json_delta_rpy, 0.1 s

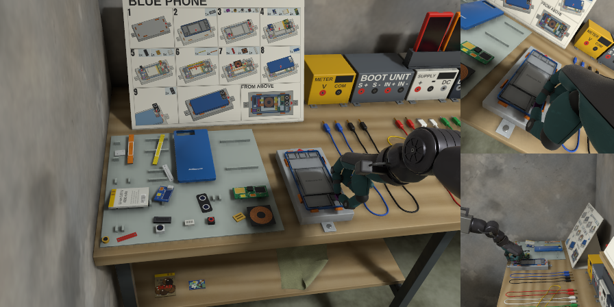R 388 -513 37, 18 13 -97, 41 -91 -5, 0, tips 18 36 104, 19 59 104, 6 33 76, -8 29 69, -17 31 61. Base. Camera 487 56 588, 15 -74 -65, -97 -25 6

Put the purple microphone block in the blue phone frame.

{"arm": {"position": {"x": -0.1, "y": -0.2, "z": -2.4}, "rotation": {"roll": 0.1, "pitch": -0.7, "yaw": 0.3}}}
